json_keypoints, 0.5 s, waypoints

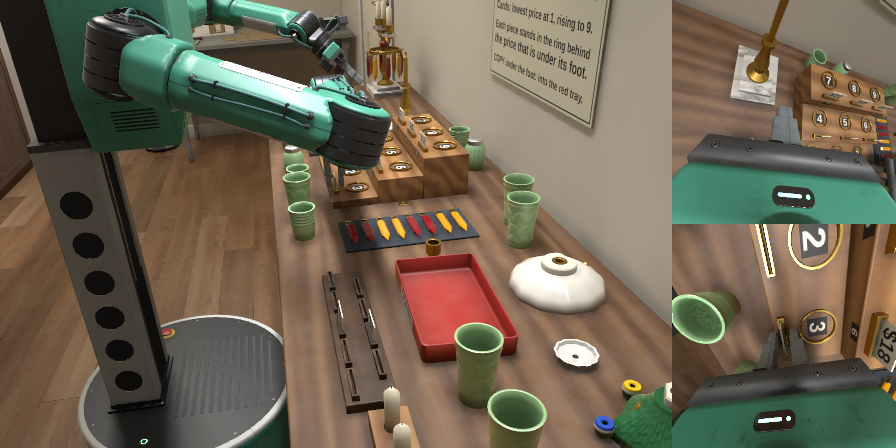R 434 -19 804, 0 0 -100, 100 -1 0, 18. L 562 356 945, 66 -26 -70, -8 -96 27, 0. Base. Camera 304 -1229 1313, 9 89 -46, 99 -14 -6
{"right": {"points": [434.4, -18.6, 924.3, 415.3, -18.6, 804.4, 452.9, -18.8, 804.3]}, "left": {"points": [482.2, 387.1, 1029.1, 560.9, 346.7, 947.5, 562.5, 365.9, 942.0]}, "base": [0.0, 0.0, 0.000]}

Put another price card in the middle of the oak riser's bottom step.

{"right": {"points": [432.7, -34.3, 987.0, 413.7, -34.3, 867.1, 451.3, -34.5, 867.0]}, "left": {"points": [482.1, 386.9, 1029.3, 560.9, 346.4, 947.6, 562.5, 365.9, 942.1]}}
